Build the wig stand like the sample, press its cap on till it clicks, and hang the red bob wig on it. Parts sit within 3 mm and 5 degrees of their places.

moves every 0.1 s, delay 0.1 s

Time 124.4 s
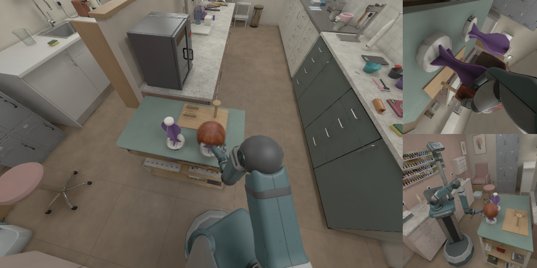C557 R532682349548527584413499550001t515537624i521554626m504553625e534576283 E563557

Ri499489495
hold
hold
R500496500502500502500
R500490499504501505500
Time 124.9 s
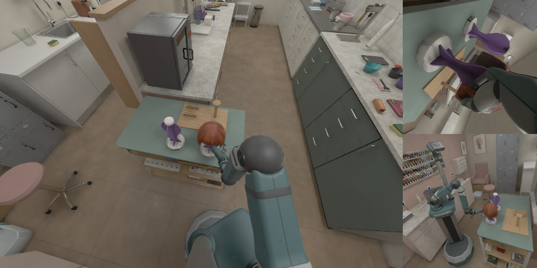C557 R532682349548527584413499550000t515538624i521554625m504552624e534576283 E563557

R500481499507501509500
R500474499510502512500
R500468499510501512500i499491497m500493497
R500465499508501510500t505514495i500493497m500490495
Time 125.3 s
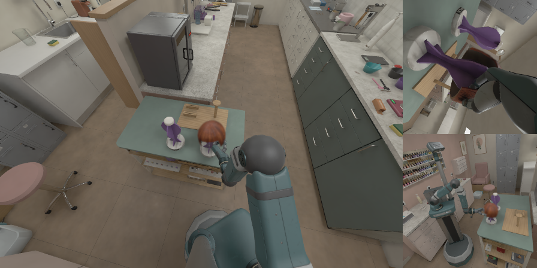C557 R531675349546524585415484551001t512538624i521551624m504556626e534574282 E563557

R500461499505500506500
R500458499t508514496i500494498
R501455500t508514495m501488494
R500455500501500500500
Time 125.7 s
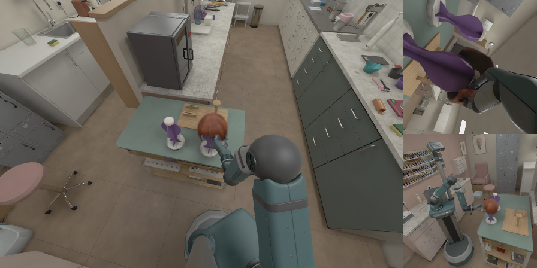C557 R531659349545522587417473549002t512538624i521551624m504557626e535563275 E563557

R498459499
R492463498501498500500
R480465495501496500500
R468466490500493500500
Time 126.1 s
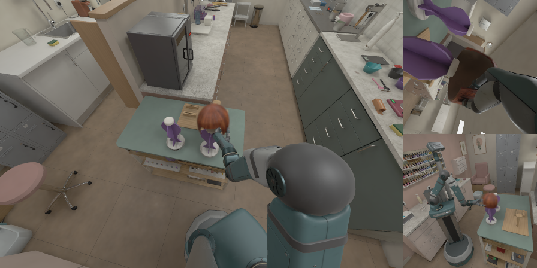C557 R530641349544521587417473548001t512537624i521551625m504556626e536549262 E563557

R464472487500492501500t508515495
R466480485501492501500
R475486489501494500500
R483490493500496500500
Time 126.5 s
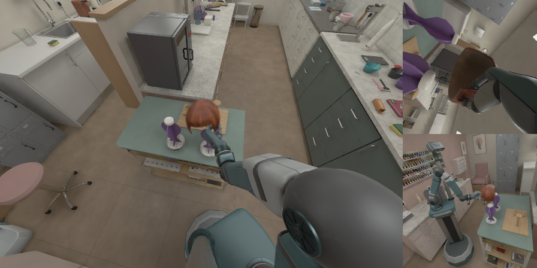C557 R516629344535521591412472540001t513537624i521551625m504556626e534541250 E563557

R491495496
hold
hold
hold
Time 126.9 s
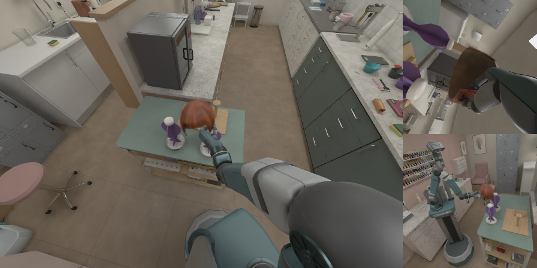C557 R511627342531522592411473536001t513537624i521551625m504556626e533540247 E563557

B500500497
B500500489
R500499500t509515495i499495498m500489494 B500500477
R501499500 B500500465
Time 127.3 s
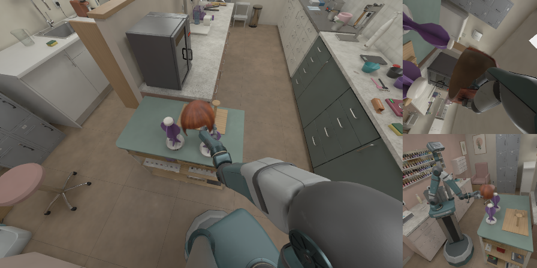C557 R511627342531522593411473536001t513537624i521550625m504556626e533540247 E563557

B500500454
R501500500 B500500444
R501500500 B500500435
B500500429
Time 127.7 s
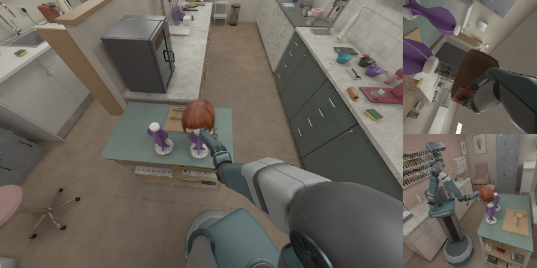C557 R511627342531522592411473537000t514537624i521551625m504554625e533540247 E563557

B500500424
R501499499 B500500421
B500500420
B500500422
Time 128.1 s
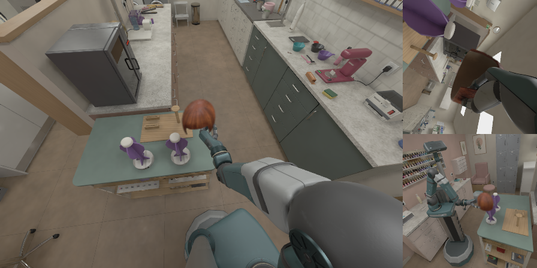C557 R512627342532522592411473537000t514537624i521551625m504554625e533540247 E563557

B500500425
B500500429
B500500435
B500500443
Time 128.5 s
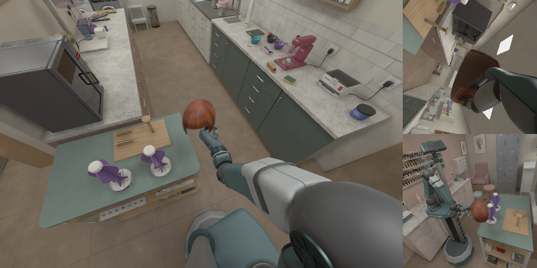C557 R512627342532522592411473537000t514537624i521551625m504554625e533540246 E563557

B500500454
B500500465
R499500500 B500500476
B500500488
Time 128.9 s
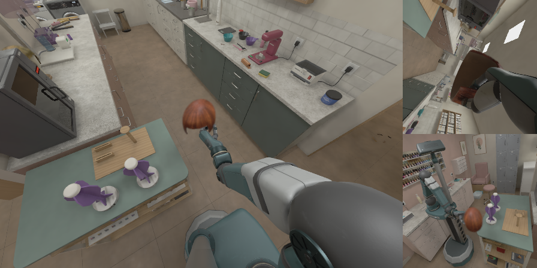C557 R511627342531522592411473537000t515537624i521551625m504554625e533540246 E563557

R499499499 B494500497
R499499499 B480500501
B465500501
B457500501
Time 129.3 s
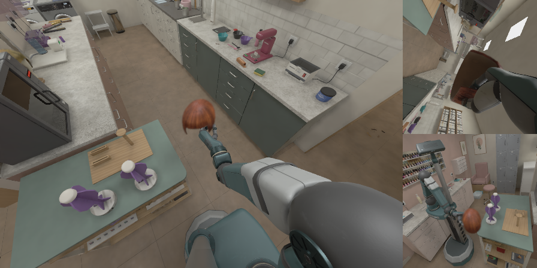C557 R511627342531522592411473536000t515537624i521551625m504554625e531540246 E563557

B459500500
B470500500
B487500501
B499500510
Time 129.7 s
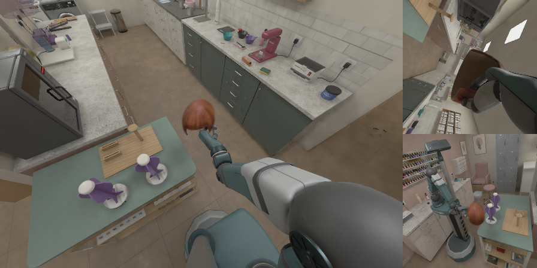C557 R511626342531521593411473536000t515537624i521551625m504554625e534540247 E563557

B502500525
R499500500 B501500543
B500500556
B500500565
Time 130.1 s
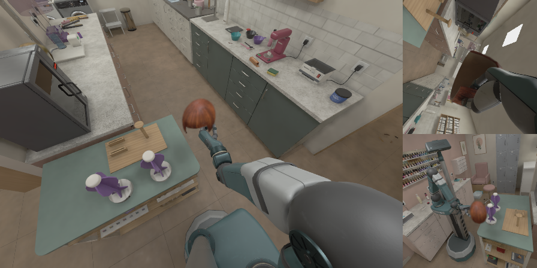C557 R511627342531522593411473536000t515537624i521551625m504554625e532540246 E563557

B500500570
R500499499 B500500570
B500500565
B500500555
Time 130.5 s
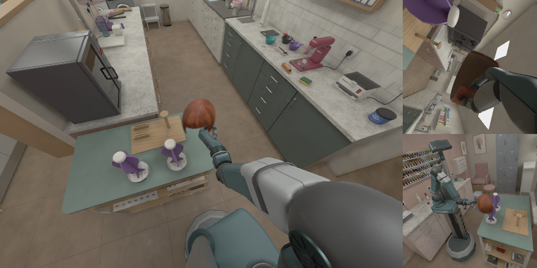C557 R511627342531522593411473536000t515537624i521551625m504554625e533540246 E563557

R501500500 B500500543
B500500527
B500500511
R501499500
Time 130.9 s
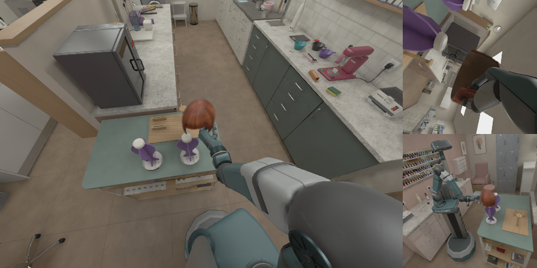C557 R511627342531522593411473536000t515537624i521551625m504554625e533540247 E563557

hold
hold
R500500499
hold
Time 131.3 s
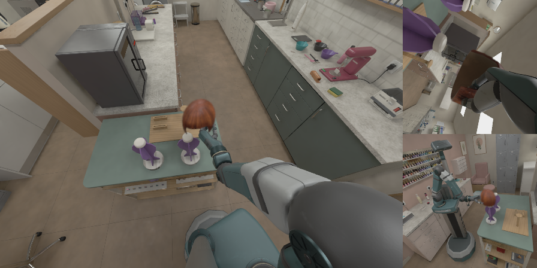C557 R511627342531522593411473536000t515537624i521551625m504554625e533540247 E563557

hold
hold
hold
R495503498500499500500
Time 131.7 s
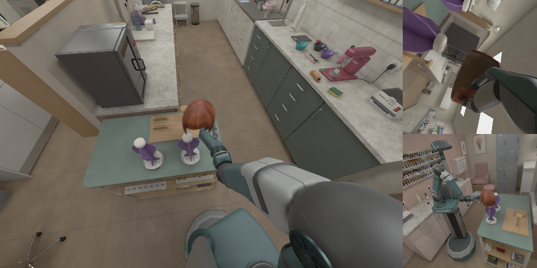C557 R511627342531522592411473536000t515537624i521551625m504554625e533540247 E563557

R489508496500497500500
R480517493501496501500
R475524492501495501500
R479527493500495501500
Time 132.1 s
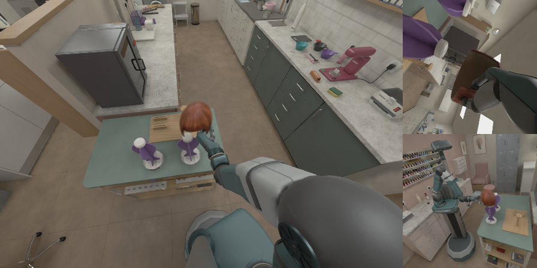C557 R507630341528521594410473533000t515537624i521551625m504554625e530542250 E563557

R486526495
R493521496500498500500
R496514498
R498506499t506515495m501490494
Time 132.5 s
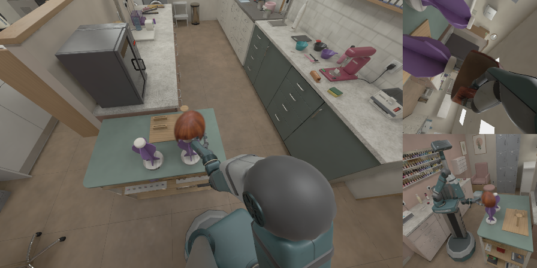C557 R500641339523522595408472529000t515537624i521551625m504554625e525549258 E563557

hold
hold
R500508499
R499517498
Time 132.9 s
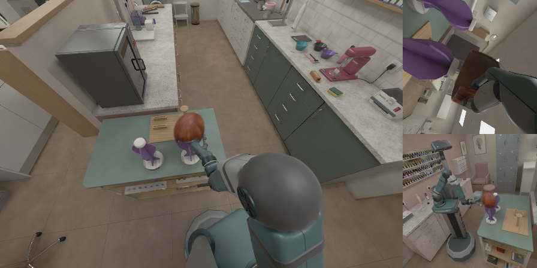C557 R500643338523521595408473528000t515537624i521551625m504553624e524550259 E563557

R499527498
R500532498500500500500
R500535499
R500535500
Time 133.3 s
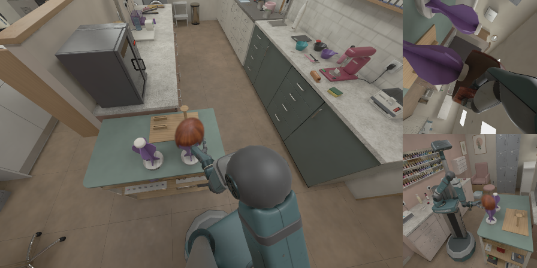C557 R499653338523522595408473528000t515537624i521551625m504553624e521558267 E563557

R500535500
R500534499
R500531499
R500526499
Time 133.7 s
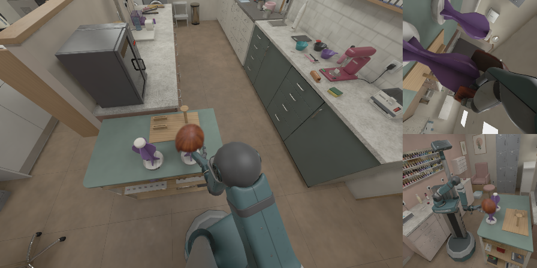C557 R499668338523521595408473528000t516537624i521552625m504552624e517572276 E563557

R501520499m501493496
R500515500
R500511500
R500508499
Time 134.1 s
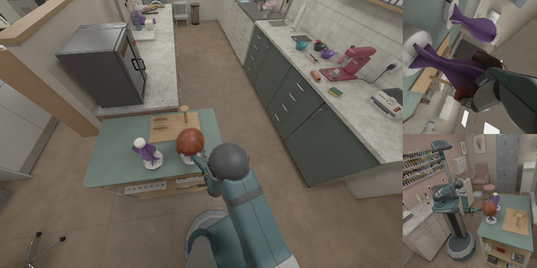C557 R499677338523521595408473528000t516537624i521552625m504552624e515581281 E563557

hold
R500501500
hold
hold
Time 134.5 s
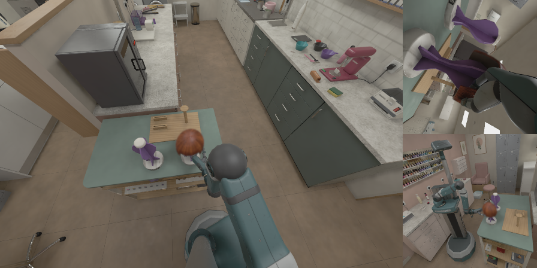C557 R499680338523522595408473528001t516537624i521552625m504553624e515584281 E563557

hold
Rt504515495
hold
R500500500498500499500
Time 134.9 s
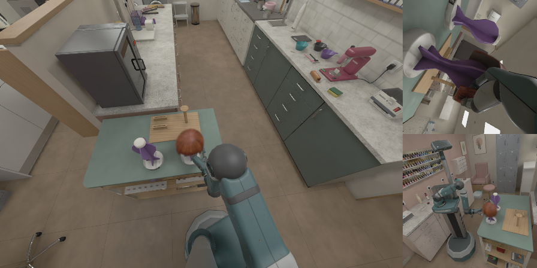C557 R499680338523522595408473528001t516537624i521552625m504553624e515584281 E563557

R500500500497500497500
R499501500497500497500
R499503501497500496500
R500504501496499494500
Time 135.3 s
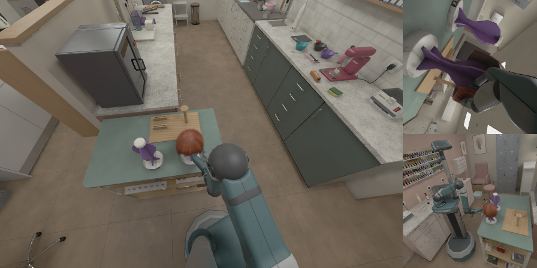C557 R499680338523524594407477529001t515537624i521552625m504553624e515582281 E563557

R500503501496499491500
R500501500496499490500
R501499500496498490500
R501500500497499492500
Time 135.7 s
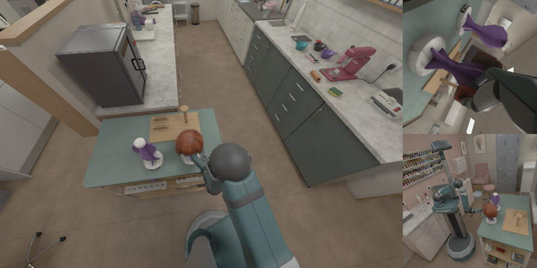C557 R499682338525526593405490529000t516538624i521553626m504552624e516578279 E563557

R500500501498499495500t502514495i499491496
R500500500499499497500
hold
hold
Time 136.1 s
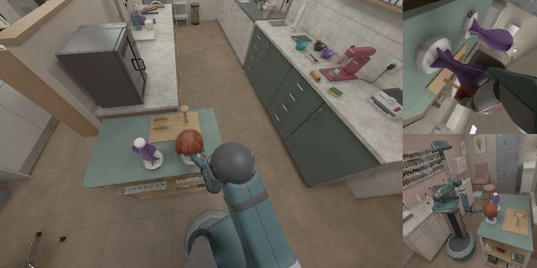C557 R499682339526527593404499527000t516538624i520554626m504552624e516575278 E563557

hold
Rt501512496i500492497m500495497
Rt501505499i500497499m500498499
Rt500499500i500501500m500501500
Rt500497500i499503500m500503500
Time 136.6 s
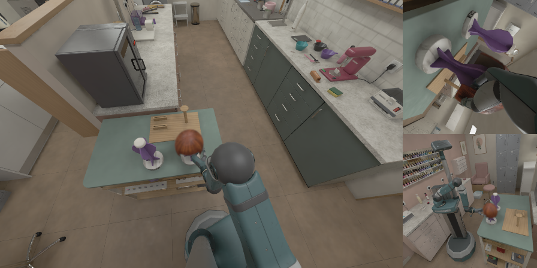C557 R499682339526527593404500527001t516537624i521554626m504552624e516575278 E563557

Rt500496500i499505500m500505500
Rt500494500i500508500m500508501
Rt499496500i501506500
Rt499498500m500505501
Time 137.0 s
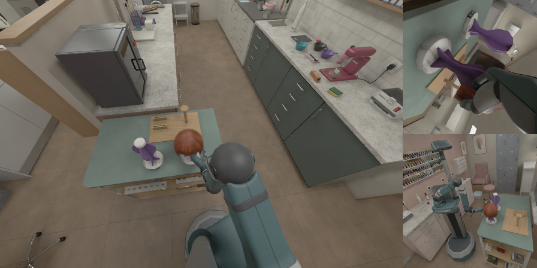C557 R499682339526527593404500527013t516532624i520561626m504559624e516575278 E563557

hold
hold
R500499498t500497500i500503500m500504500
R499499496t500494500i500506500m500506500
R499498493500499500500t500495500
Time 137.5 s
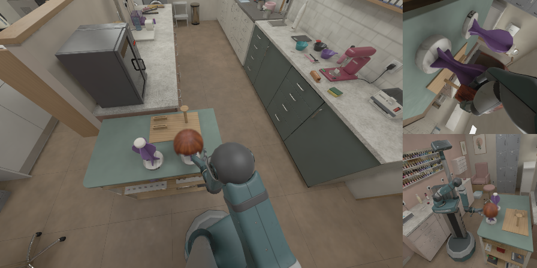C557 R499682338526527593404500527018t515531624i521563626m504563625e516575278 E563557

R498497489
R497496486500498500500
R496495484500498500500
R494494481500497500500
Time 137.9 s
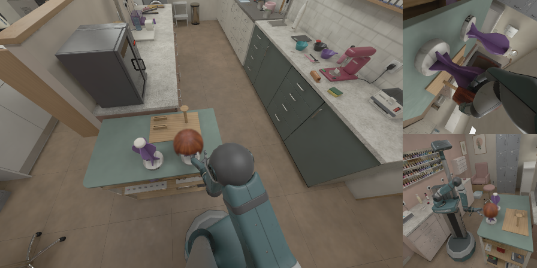C557 R498680334524527593403499526027t515526624i521568626m504568625e515574276 E563557

R493492478501496500500t500494500i500505500m500506500
R493488475501496500500t500482500i500517500m501519500
R494485474500496500500t500471500i500528500m500529500
R496486480500497500500t500469499i500532498m500528501
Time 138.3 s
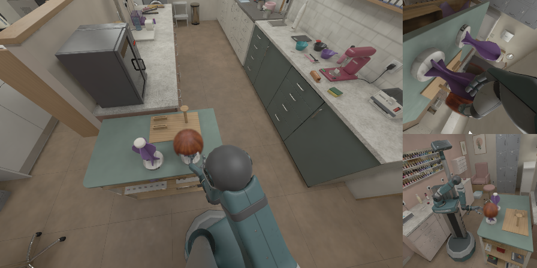C557 R496677325520527594402499521039t515520624i521574626m504574625e513570273 E563557

R498489488500498500500t500477498m500522500
R499494495
hold
hold
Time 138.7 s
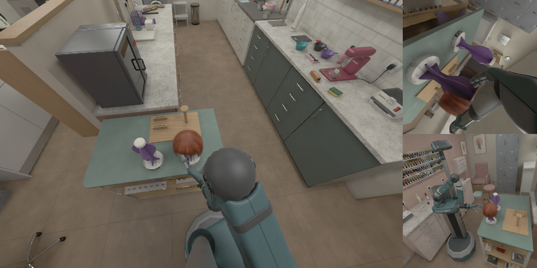C557 R494672319517527595402500518096t515489623i521605624m504605626e512566269 E563557

hold
hold
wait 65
R501503500
R501506500t500510502i500492502m500494500
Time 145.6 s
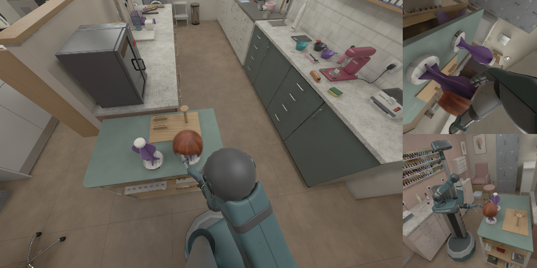C557 R494672319517527595402500518096t515488623i521606624m504606626e512566269 E563557

R503508500t500516502i500483502m500488500
R505509499500501500500t500515501
R507507498t500510500i500489500m500489500
R507505498500501500500t500509499i500491499m500489499
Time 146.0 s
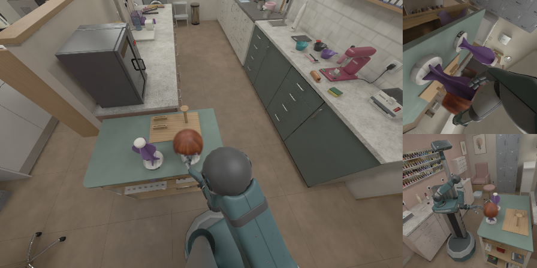C557 R496676319518527595402499519075t515503625i521590626m504595626e511569272 E563557

Rt500511500i500490500m500489500
Rt500512500i500489500m500488500
Rt500511500i500488500m500488500
Rt500509500i500489500m500488500
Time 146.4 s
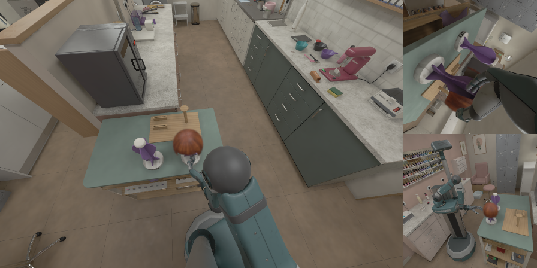C557 R497677319519527594402500519050t515515625i521578626m504581625e512570273 E563557

Rt500508500i500494500m500493500
Rt500502500i500497500m500495500
Rt500503500m500496500
Rt500502499i500497499m500498499
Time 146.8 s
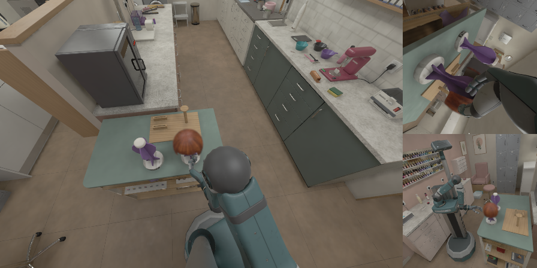C557 R497677319519527594402500519033t515523625i521570626m504572625e512570273 E563557

R498501504t500501500i500498500m500500499
R494503510t500498500i500502500m500503500
R494505515t500495500i500506500m500504500
R497506519500501500500m500504501
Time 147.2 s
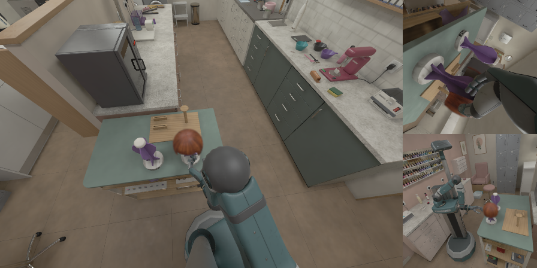C557 R495677321519527595402500519033t515523624i521569625m504571625e511571273 E563557

R502506520500502500500
R506506519500503500500
R509506518500504500500
R511505518500504500500t500503500i500498500m500497500
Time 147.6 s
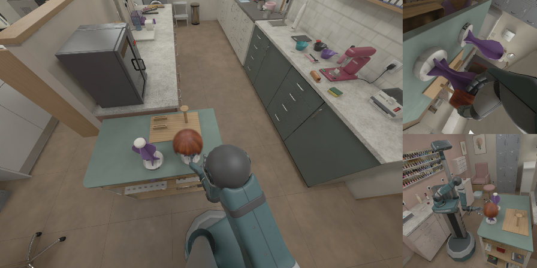C557 R497680330522527594403500523040t515520624i521574625m504574625e513573275 E563557

R508504515t500508500i500492500m500492500
R503503511t501505500i500498500m500498500
R499501506500500500500t501509498i500495499m500497499
R498500503t500503500i500496500m500494500
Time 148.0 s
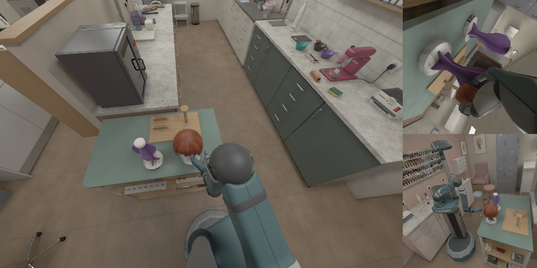C557 R499682335525526593404500526030t515525624i521569625m504570626e515575277 E563557

Ri500496500m500495500
R499500501t499500501m500495500
Rt500502501i500496501m500497500
R499500500t500501500i500500501m500499500
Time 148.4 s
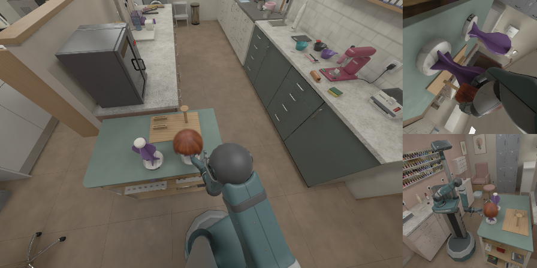C557 R499682336525526593403500526022t515528624i521566625m504564625e515575277 E563557

R499500500t501507498i500496499m500497499
Rt500505500i500493500m500495500
Ri500494500
Ri500495500m500496500
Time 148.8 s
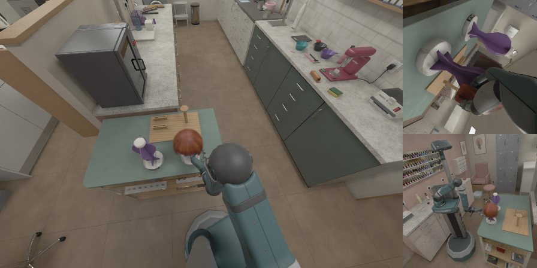C557 R498682336525527593403500526012t516533624i521560626m504560625e515575277 E563557

Rt500504500i500493499m500495500
Rt500505500i500494500m500495500
Rt500505500i500495500m500495500
Rt499500500i500500499m500495500
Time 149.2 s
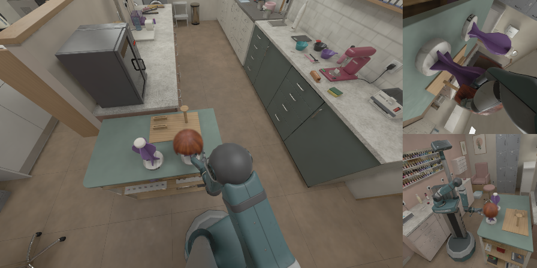C557 R498682336525527593403500526005t515536625i521555626m504555625e515575277 E563557

Rt500506498i500495498m500499499
Rt501512495i499491496m500499498
Rt502518494i499488496m500498498
Rt501516494m500497498
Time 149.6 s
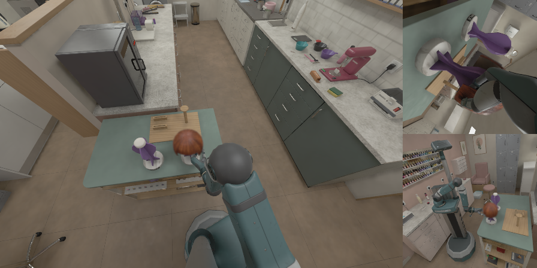C557 R498682336525527593403500526002t515537624i521555626m504553625e515575277 E563557

Ri499488495m500496498
hold
hold
R501497500501500502500
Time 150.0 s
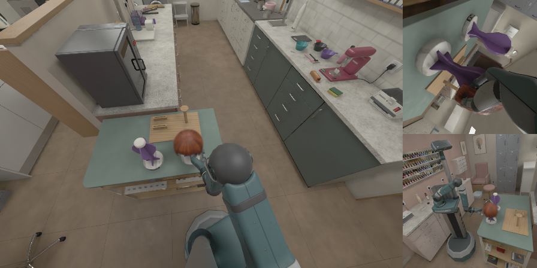C557 R498682336525527593403500526001t515538624i521554626m504553624e515575277 E563557

R501493501503501505500
R502486502505502509500
R502479503506502512500
R502474503506502513500
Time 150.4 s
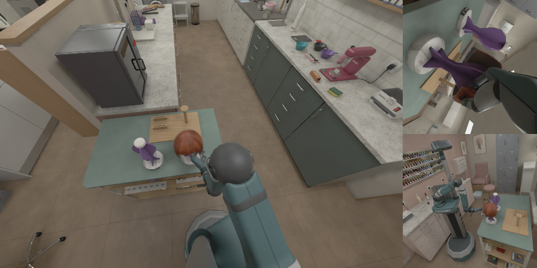C557 R499678337525524594405489528001t514538624i521552625m504555625e515576278 E563557

R503472503506502511500t505515495i500493498m500493497
R503470502505501508500m500490495
R501467501503501505500
R501463500
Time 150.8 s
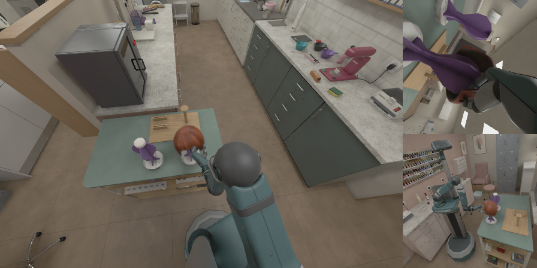C557 R500666338523521595408474528002t511537624i521550625m504557626e517571275 E563557

R501461499t508516495
R501461500
R500464500
R500473500501500501500
